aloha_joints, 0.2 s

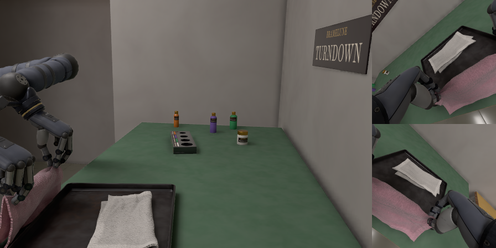R joints 102 55 -98 106 -107 61 -136, 582 -223 116, -1 0 -100, 98 21 -1, 1, tips 15 30 124, 21 46 124, 7 46 125, -10 43 56, -22 42 51. L joints 104 12 -99 99 66 -88 100, 538 -21 117, -1 0 -100, -98 -21 1, 0, tips 15 -31 124, 22 -46 124, 4 -44 124, -10 -43 56, -22 -42 50. Torso joints 575. Base. Camera 1045 -753 404, -21 95 -21, 98 22 1
[1.811, 0.213, -1.724, 1.728, 1.159, -1.542, 1.749, 0.00, 0.015, -0.031, 0.124, 0.022, -0.046, 0.124, 0.004, -0.044, 0.124, -0.010, -0.043, 0.056, -0.022, -0.042, 0.050, 1.772, 0.964, -1.715, 1.845, -1.875, 1.072, -2.371, 0.01, 0.015, 0.030, 0.124, 0.021, 0.046, 0.124, 0.007, 0.046, 0.125, -0.010, 0.043, 0.056, -0.022, 0.042, 0.051, 0.575, 0.000, 0.000, 0.000]

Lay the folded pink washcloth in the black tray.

[1.779, 0.214, -1.749, 1.621, 1.139, -1.472, 1.665, 0.00, 0.018, -0.051, 0.117, 0.020, -0.037, 0.121, 0.005, -0.037, 0.120, -0.010, -0.043, 0.056, -0.021, -0.041, 0.051, 1.753, 0.875, -1.747, 1.709, -1.864, 1.020, -2.409, 0.00, 0.017, 0.051, 0.117, 0.020, 0.037, 0.120, 0.005, 0.037, 0.120, -0.010, 0.043, 0.056, -0.021, 0.041, 0.052, 0.575, 0.000, 0.000, 0.000]
